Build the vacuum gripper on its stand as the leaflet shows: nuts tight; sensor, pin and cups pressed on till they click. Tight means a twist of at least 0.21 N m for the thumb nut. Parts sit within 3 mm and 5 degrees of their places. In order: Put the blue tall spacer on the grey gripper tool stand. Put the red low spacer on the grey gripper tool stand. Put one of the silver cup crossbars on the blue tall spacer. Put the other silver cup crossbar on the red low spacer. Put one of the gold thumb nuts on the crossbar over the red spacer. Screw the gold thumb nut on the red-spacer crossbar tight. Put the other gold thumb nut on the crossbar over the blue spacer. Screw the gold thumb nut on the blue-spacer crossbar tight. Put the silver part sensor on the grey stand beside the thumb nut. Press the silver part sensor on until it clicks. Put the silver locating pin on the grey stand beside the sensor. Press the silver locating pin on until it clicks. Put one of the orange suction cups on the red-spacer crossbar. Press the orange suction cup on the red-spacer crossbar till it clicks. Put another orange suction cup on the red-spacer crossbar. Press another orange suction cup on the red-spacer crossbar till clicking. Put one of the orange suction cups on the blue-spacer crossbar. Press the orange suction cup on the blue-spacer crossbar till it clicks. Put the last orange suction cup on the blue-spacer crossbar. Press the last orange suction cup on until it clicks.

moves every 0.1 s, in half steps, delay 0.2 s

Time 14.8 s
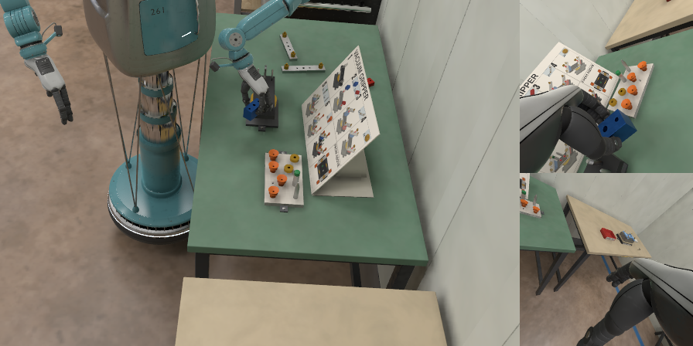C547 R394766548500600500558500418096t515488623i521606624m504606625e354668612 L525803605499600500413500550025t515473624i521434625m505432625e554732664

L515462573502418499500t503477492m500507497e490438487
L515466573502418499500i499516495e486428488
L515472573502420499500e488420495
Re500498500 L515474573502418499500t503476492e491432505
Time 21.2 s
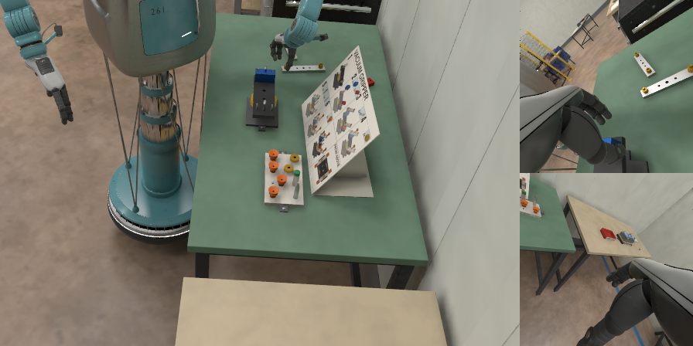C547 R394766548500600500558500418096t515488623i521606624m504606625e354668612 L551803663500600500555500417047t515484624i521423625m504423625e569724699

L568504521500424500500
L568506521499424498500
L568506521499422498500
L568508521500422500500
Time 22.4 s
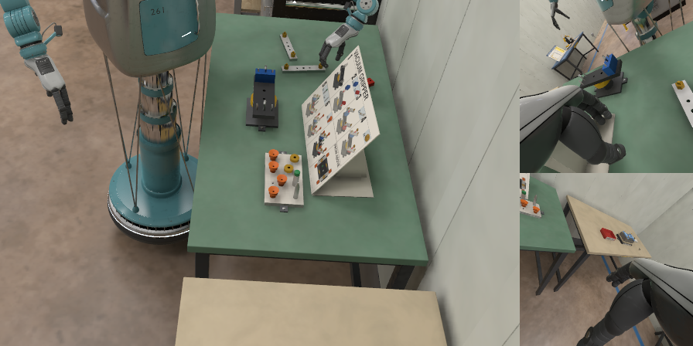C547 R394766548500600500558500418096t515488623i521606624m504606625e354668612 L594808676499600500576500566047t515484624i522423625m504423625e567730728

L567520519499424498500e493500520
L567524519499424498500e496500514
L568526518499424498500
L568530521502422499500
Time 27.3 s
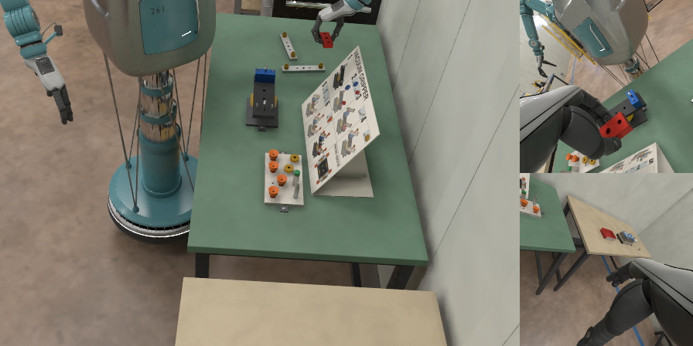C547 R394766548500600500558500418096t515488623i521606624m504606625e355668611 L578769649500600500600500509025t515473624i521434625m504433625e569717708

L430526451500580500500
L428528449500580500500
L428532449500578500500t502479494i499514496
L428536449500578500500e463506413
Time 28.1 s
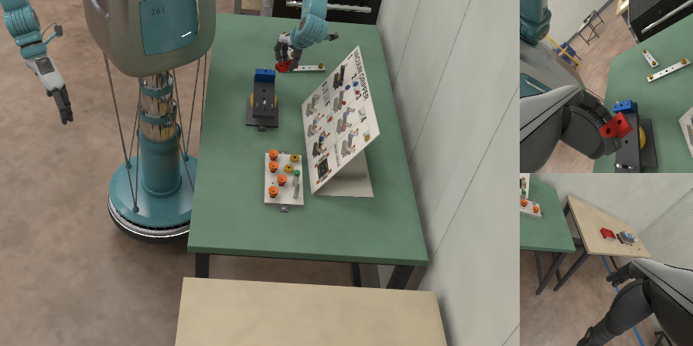C547 R394766548500600500558500418096t515488623i521606624m504606625e354668612 L547782627499600501547501412025t515473624i521434625m504433625e558718670

L458584471500546500500m500506498
L480570486497522499500i499513496
L495542496497506499500
hold
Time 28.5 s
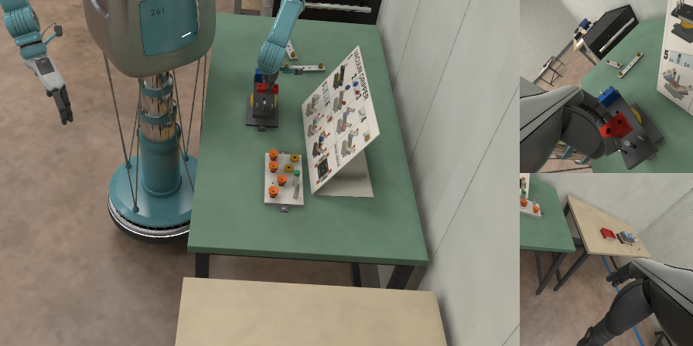C547 R394766548500600500558500418096t515488623i521606624m504606625e354668612 L535799619500600502501502400025t515473624i522434625m504432625e547725655

L500500500
hold
Lt503480494i499514496
L503502501500498500500
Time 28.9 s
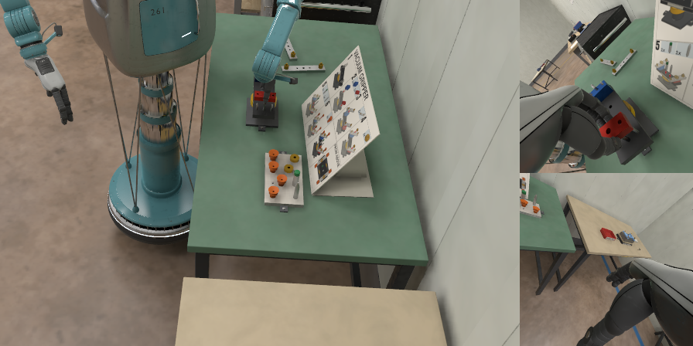C547 R394766548500600500558500418096t515488623i521606624m504606625e354668612 L534804618500600501498501400025t515473624i521434625m504432625e546729654

L503504501500496500500
L501506502499496498500
L501508502499496498500
L501516502
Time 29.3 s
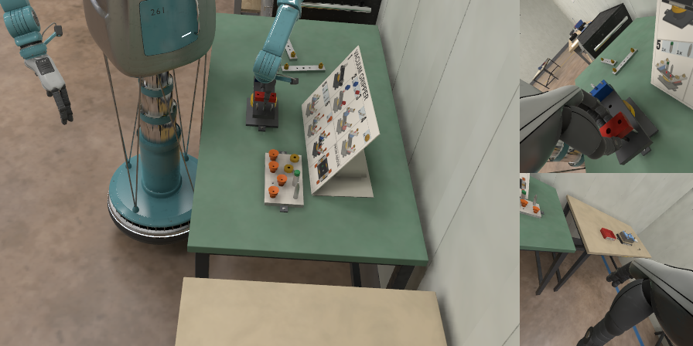C547 R394766548500600500558500418096t515488623i521606624m504606625e354668612 L534805618500600501500501400025t515473624i521434625m504432625e546729654

L500522500
L500526500
L500522500
L500514500
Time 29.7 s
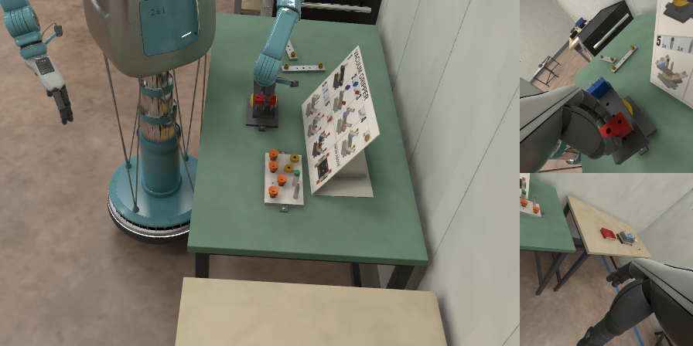C547 R394766548500600500558500418096t515488623i521606624m504606625e354668612 L535809618501600500501500400025t515473624i521434625m504432625e546731654

hold
hold
hold
L500506500
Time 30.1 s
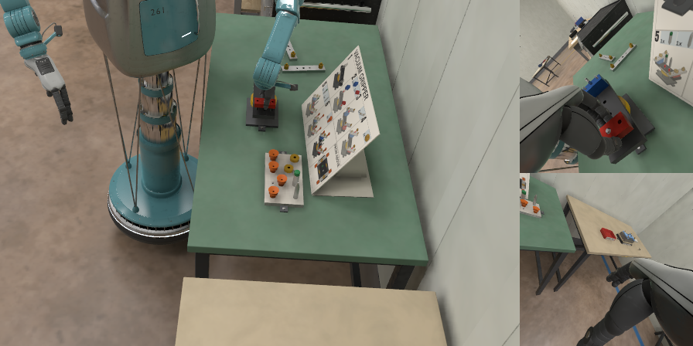C547 R394766548500600500558500418096t515488623i521606624m504606625e354668612 L535811619501600500501500400025t515473624i521434625m504432625e545733654

L500516500
L500520500
L500518500
L500516500
L500514500
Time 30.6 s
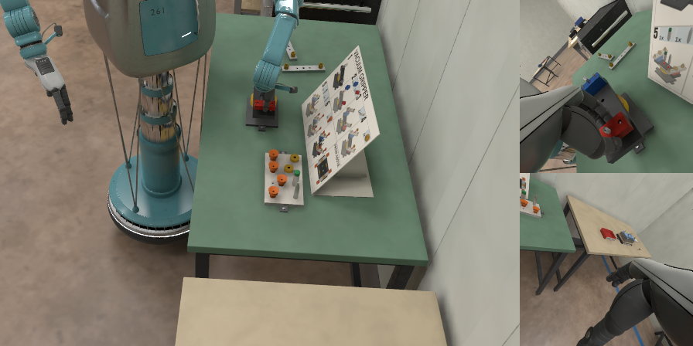C547 R394766548500600500558500418096t515488623i521606624m504606625e354668612 L535814619501600500501500400025t515473624i521434625m504432625e544734653

L500508500
hold
hold
Lt501486496i500510497m500505498
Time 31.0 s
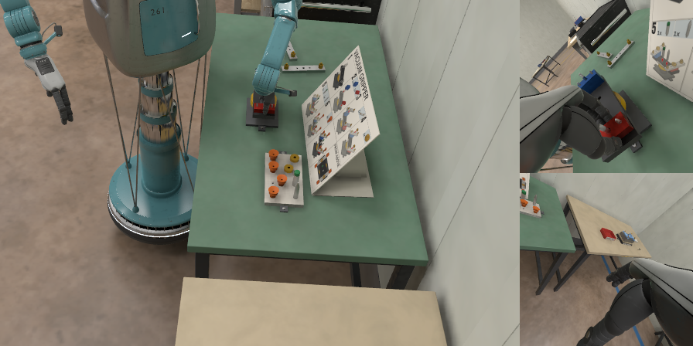C547 R394766548500600500558500418096t515488623i521606624m504606625e354668612 L535817619501600500501500400025t515473624i521434625m504432625e544736653

Lt500495499i500503499m500502499
Lt500501500i500499500m500499500
Lt500501500i500499500
Lt500501500i500498500m500498500
Lt500502500i500498500m500497500
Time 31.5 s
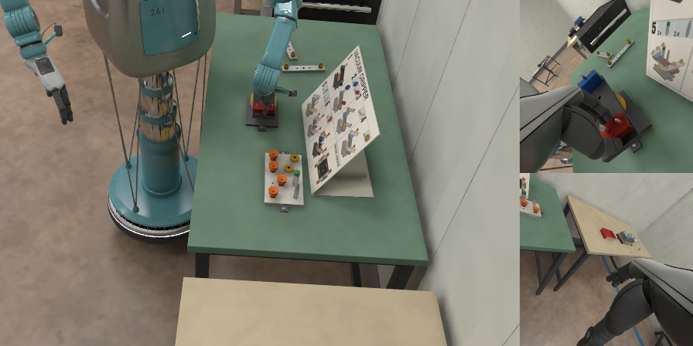C547 R394766548500600500558500418096t515488623i521606624m504606625e354668612 L535817619501600500501500400028t515474624i521432625m504431625e544736653

Lt500506500i500494500m500494500
Lt500511500i500489500m500489500
Lt500510500m500492500
Lm500495500
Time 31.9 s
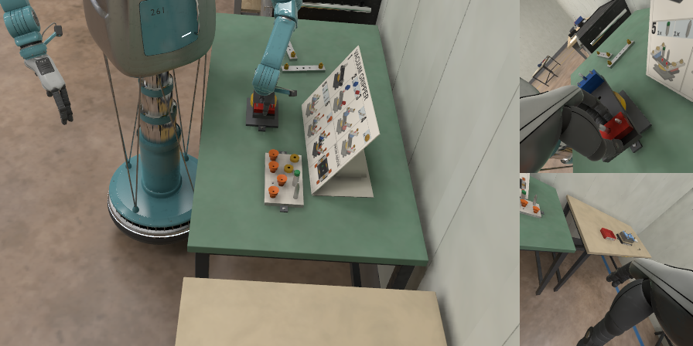C547 R394766548500600500558500418096t515488623i521606624m504606625e354668612 L535817618501600500501500400036t515478624i521428626m504427625e544736653

hold
hold
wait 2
L500494500
L501474502
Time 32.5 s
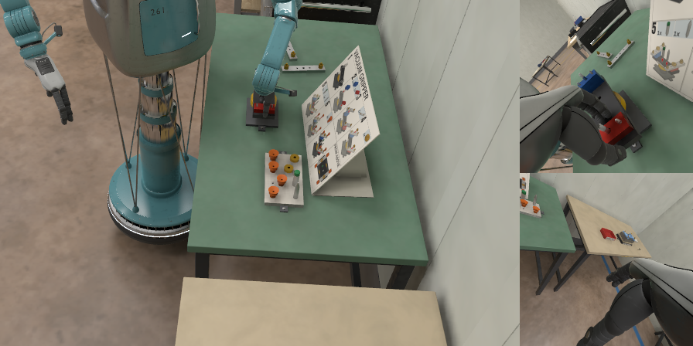C547 R394766548500600500558500418096t515488623i521606624m504606625e354668612 L535817619501600500501500400052t515487624i522420625m504420625e544736653

L502450508
L513438530500498500500
L525440555e551448551
L537456578500496500500e558456568
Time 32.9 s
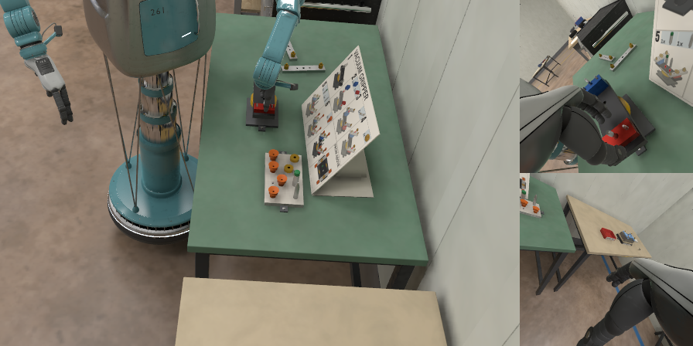C547 R394766548500600500558500418096t515488623i521606624m504606625e354668612 L535810620501600500501500400052t515487624i522420625m504420625e546733654

L542476591501496502500e558466584
L544490595501496502500
L544500595501496502500
L544508595503496501500
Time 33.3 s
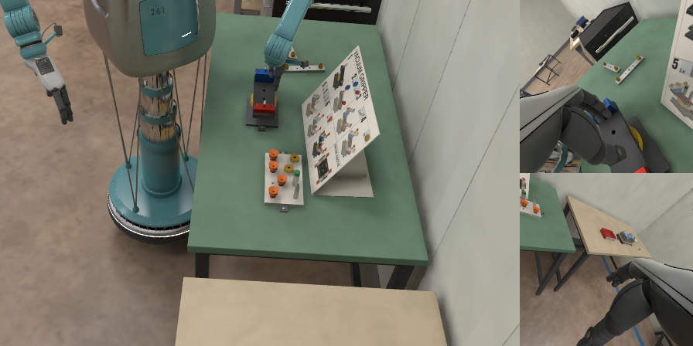C547 R394766548500600500558500418096t515488623i521606624m504606625e354668612 L543801636501600499503499400052t515487624i522420625m504420625e557723668

L544512595503496501500
L544516595500496500500
L544518595500496500500
L543522593502496499500
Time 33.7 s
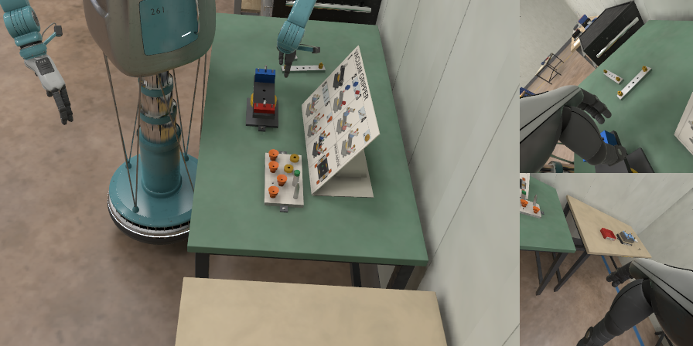C547 R394766548500600500558500418096t515488623i521606624m504606625e354668612 L551803654500600500506500400052t515487624i522420625m504420625e566722687

L542526591503496501500
L542532591501496502500
L542534591500496500500
L540538588e490530582
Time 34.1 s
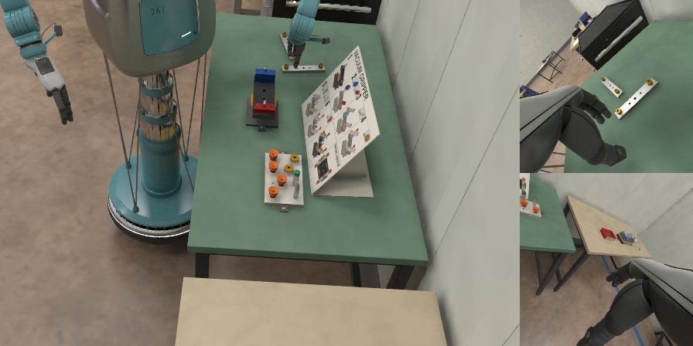C547 R394766548500600500558500418096t515488623i521606624m504606625e354668612 L561808676500600500509500400052t515487624i522420625m504420625e569724707

L539544586502496499500e487528577
L539552582e485528562
L534558570500498500500e487524545
L524560549499498498500
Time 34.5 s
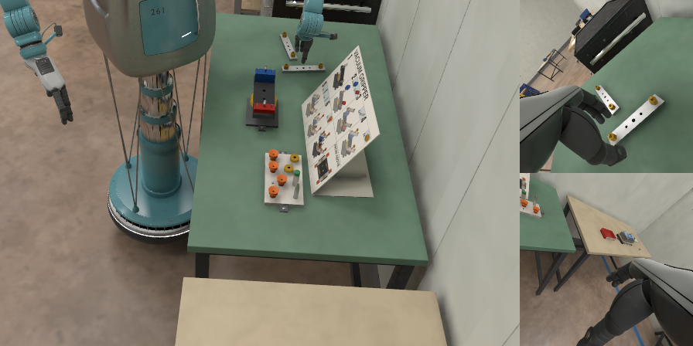C547 R394766548500600500558500418096t515488623i521606624m504606625e354668612 L570817695500600500512500401052t515487624i522420625m504420625e567729725

L512554525
L504532507
L501512502
hold
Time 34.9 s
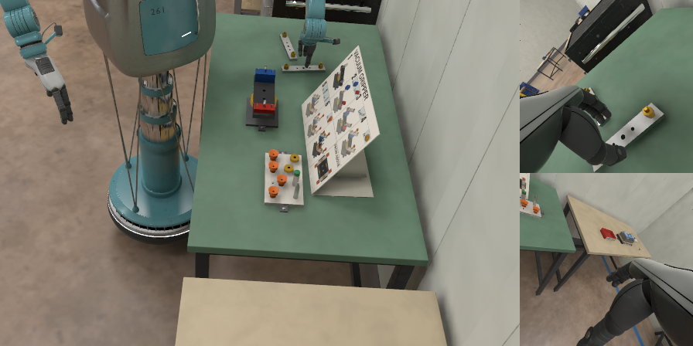C547 R394766548500600500558500418096t515488623i521606624m504606625e354668612 L574828704500600500513500401052t515487624i522420625m504420625e566733730

hold
L499514498t500496500i500503500m500502500
L499528498t500491500i500509500m500508500
L499534498t500488500i500512500m500512500
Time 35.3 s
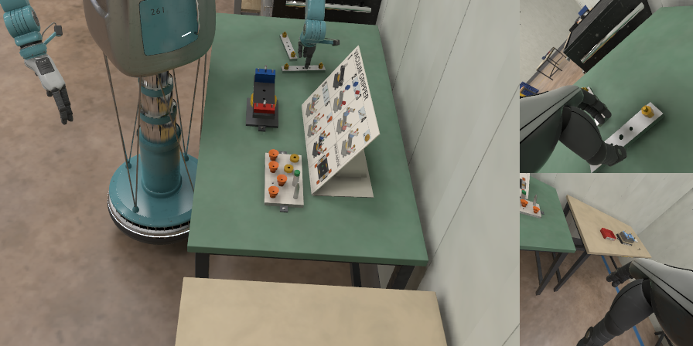C547 R394766548500600500558500418096t515488623i521606624m504606625e354668612 L574829704500600500513500401052t515487624i522420625m504420625e566734729

L500530500t500489500i500511500m500512500e501520486
L500524500t501494499i499504499m500501500e499518491
L500520500500498500500t500501500i500502500m500501500
Lt500498500i500503500m500502500
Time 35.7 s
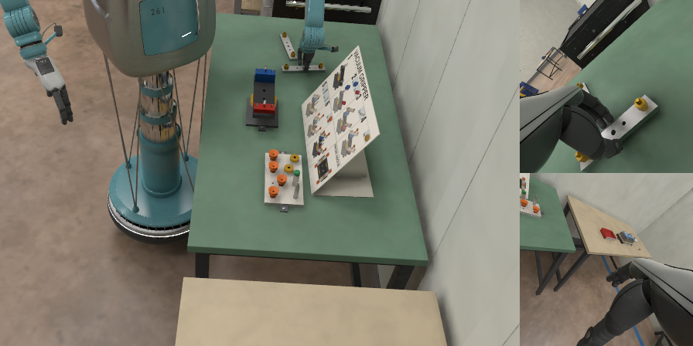C547 R394766548500600500558500418096t515488623i521606624m504606625e354668612 L574836704500600500513500401028t515475624i521432626m504432625e566737726

L500504500500500500500t501487497i500510498m500507499
Lt502476493i499517495m500509497
Lt502474491i499518494m500509497
Lt502478493i499516495
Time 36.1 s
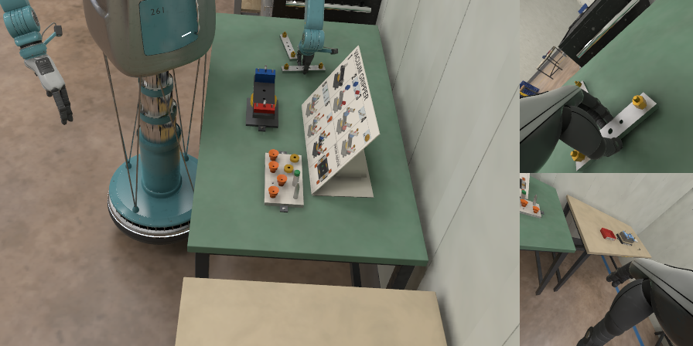C547 R394766548500600500558500418096t515488623i521606624m504606625e354668612 L574838704500600500514500401025t515473624i521434625m504433625e566738725

L499496498t502481494i499514496m501507498
L497472495t502483495i499513496
L493444488t501485496i500511497m501506498
L480422470500502500500t501487497i500510498m500505499
L467414452500504500500t501488497i500509498
L460420435500504500500t501489498i499508498m500504499
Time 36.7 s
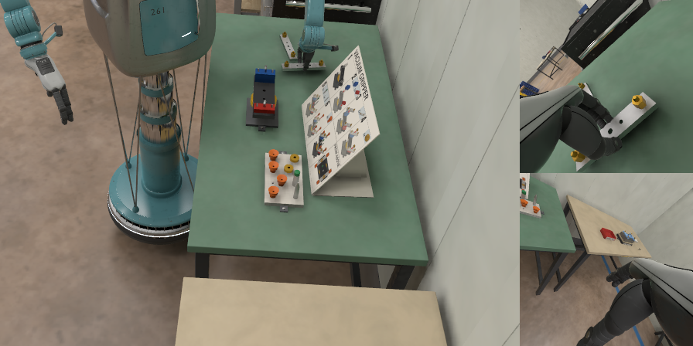C547 R394766548500600500558500418096t515488623i521606624m504606625e354668612 L573832702500600500514500401025t515473624i521434625m504433625e566736727

L455430427501504502500t501491498i500507498e511482456
L451436420501504502500t501492498i500506498m500503498e513482439
L450440418500506500500t500493499i500504499m500502499e511484431
L445444418500506500500t500494499e508486426
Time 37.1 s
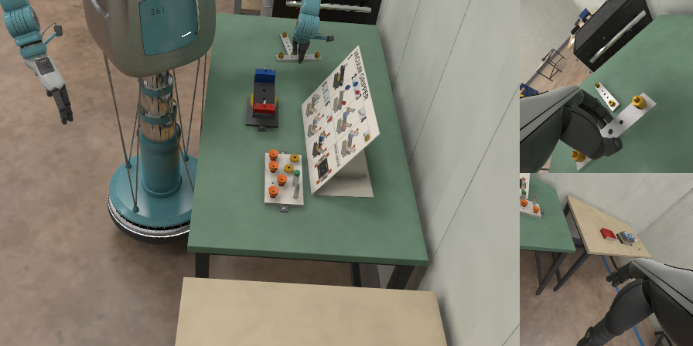C547 R394766548500600500558500418096t515488623i521606624m504606625e354668612 L565816690500600500511500401026t515474624i521434626m504433626e567732724

L442444420501506502500t501491498i499505499m500503499
L439442427501506502500
L434444434501508502500e495476420
L427454443500510500500t500492498e492474423
